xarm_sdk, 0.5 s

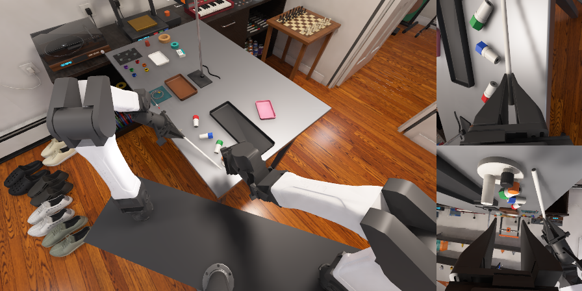R 318 68 95, 63 56 -53, -67 74 -2, 36. L 373 296 68, 35 -53 -77, -69 42 -59, 7. Camera 19 21 691, 49 16 -86, 31 -95 0
right.set_servo_cartesian([318.0, 68.2, 94.6, -178.1, 57.9, -136.1])
right.set_gripper_position(408)
left.set_servo_cartesian([373.3, 295.7, 67.6, -142.5, -12.7, -131.1])
left.set_gripper_position(79)

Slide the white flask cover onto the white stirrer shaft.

right.set_servo_cartesian([335.1, 89.7, 48.0, -179.7, 56.8, -138.2])
left.set_servo_cartesian([373.4, 295.6, 67.7, -142.4, -12.7, -131.1])
left.set_gripper_position(25)
